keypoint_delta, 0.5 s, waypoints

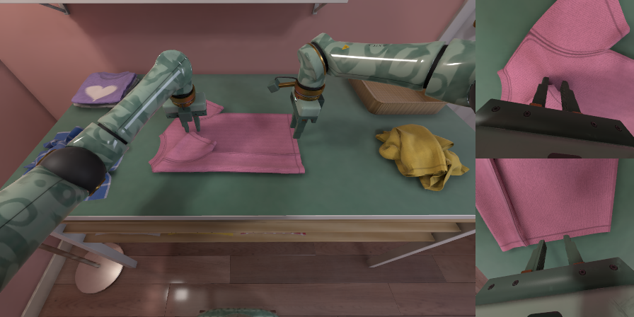R 173 407 432, 0 100 0, -1 0 100, 35. L -145 431 466, -1 99 14, 99 -1 11, 24. Base. Head 0 52. Camera 456, 0 78 62, 100 0 0

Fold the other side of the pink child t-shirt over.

R500500500 L506475504520495524481493531 B500500500
